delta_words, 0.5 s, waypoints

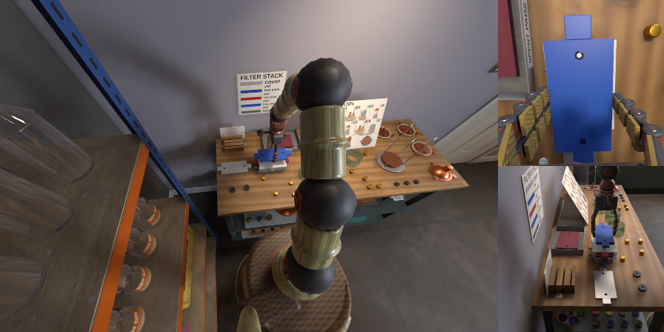R 132 798 617, 0 100 -1, 12 -1 -99, 81. Base. Camera 924, 0 83 55, 100 0 0

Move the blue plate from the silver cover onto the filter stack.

R down 16 tipaway 0 close 8
